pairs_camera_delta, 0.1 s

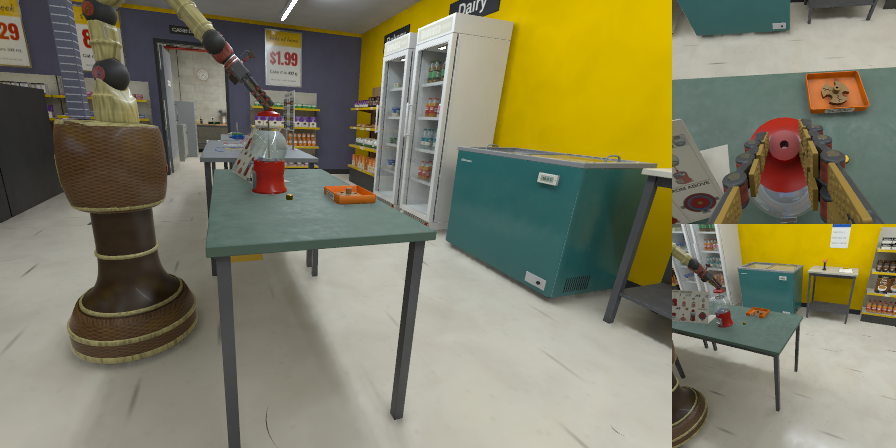R -283 -490 1374, 62 67 42, 30 30 -91, 33. Base. Camera 1050, 4 -95 -29

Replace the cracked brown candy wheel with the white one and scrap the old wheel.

position x=-2 y=+20 z=+9 rotation rx=-0.1 ry=-0.2 rz=-0.1 grip=-12 | base forward=+0 left=+0 turn_left=+0.0
